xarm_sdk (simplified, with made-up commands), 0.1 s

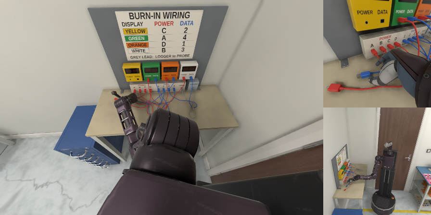R 402 -542 37, 54 -35 -77, -54 -84 0, 23, tips 13 15 104, 12 64 105, 6 36 63, -8 34 56, -18 33 50. Base. Head -78 52. Camera 66 -75 609, 13 -60 -79, -98 -21 0
arm.set_servo_cartesian([401.6, -542.3, 37.2, -180.0, -39.9, -32.7])
arm.set_gripper_position(241)
arm.move_thumb(12.8, 14.9, 104.2)
arm.move_index(12.5, 64.3, 105.3)
arm.move_middle(5.6, 36.2, 62.6)
arm.move_ring(-8.3, 34.1, 55.5)
arm.move_little(-17.9, 32.9, 49.8)
base.move(0.0, 0.0, 0.0)
head.move(-77.9, 52.1)

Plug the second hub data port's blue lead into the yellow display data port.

arm.set_servo_cartesian([408.2, -545.2, 30.5, -179.9, -39.8, -25.8])
arm.set_gripper_position(242)
arm.move_thumb(12.3, 14.7, 104.3)
arm.move_index(12.4, 64.6, 105.6)
arm.move_middle(5.6, 36.3, 62.2)
arm.move_ring(-8.3, 34.2, 55.8)
arm.move_little(-17.7, 33.0, 49.6)
base.move(0.1, -0.1, 0.0)
